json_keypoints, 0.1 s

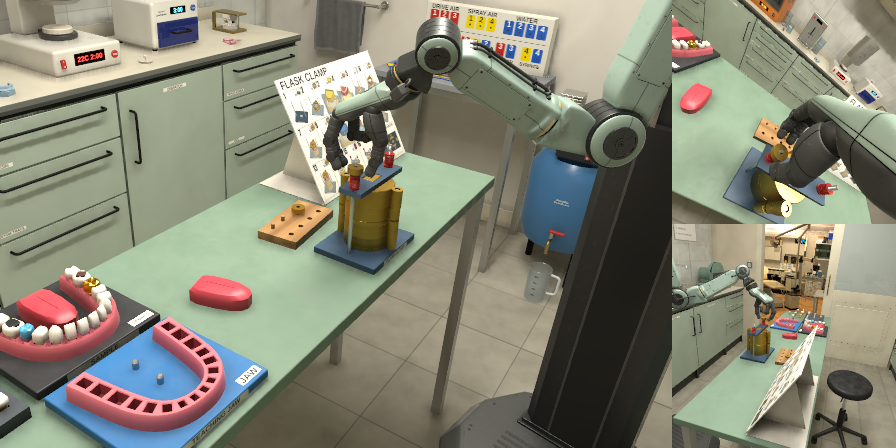R 410 -401 1056, 0 0 -100, 17 -99 0, 44, tips 19 24 148, 31 87 150, 8 88 150, -13 48 79. Base. Camera 1207 251 1489, -67 -57 -48, -68 73 6
{"arm": {"points": [410.3, -400.8, 1176.1, 404.7, -368.8, 1056.2, 415.6, -432.2, 1056.0], "thumb": [18.8, 24.3, 148.2], "index": [31.2, 87.3, 149.6], "middle": [7.9, 88.3, 149.5], "ring": [-13.3, 48.3, 79.4]}, "base": [0.0, 0.0, 0.000]}

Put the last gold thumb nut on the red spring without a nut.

{"arm": {"points": [410.1, -403.3, 1192.8, 404.9, -373.3, 1072.8, 415.2, -433.1, 1072.8], "thumb": [19.8, 28.3, 147.7], "index": [30.1, 85.7, 149.1], "middle": [7.9, 86.2, 149.0], "ring": [-13.3, 48.2, 79.5]}, "base": [0.0, 0.0, -0.001]}
